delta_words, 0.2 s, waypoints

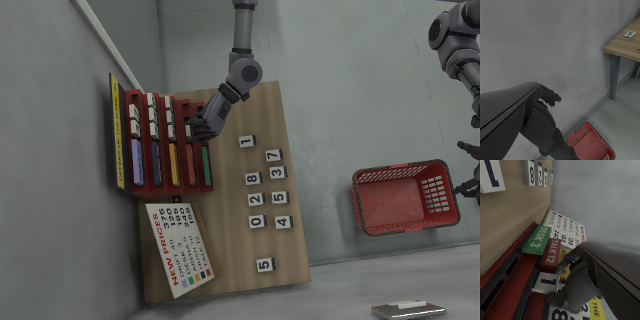R -141 997 309, -88 44 -17, 8 -21 -97, 19, tips 17 22 125, 22 67 126, 5 45 65, -12 42 58, -27 39 53. L 549 915 186, -6 98 18, 3 -18 98, 96, tips 15 12 123, 26 -105 124, 5 -106 125, -16 -106 122, -40 -102 103. Base. Camera 1101, 0 98 22, 100 0 0

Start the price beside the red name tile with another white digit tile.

R down 4 near 4 tipaway 4 close 15t501506499i499494499m500500499r500501499l500500500 L near 1 B500500500
